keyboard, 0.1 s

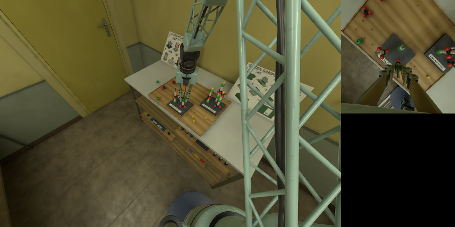R 95 646 620, 0 100 0, 99 0 -15, 25. Base. Camera 784, 0 80 60, 100 0 0

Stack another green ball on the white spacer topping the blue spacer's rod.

> z15
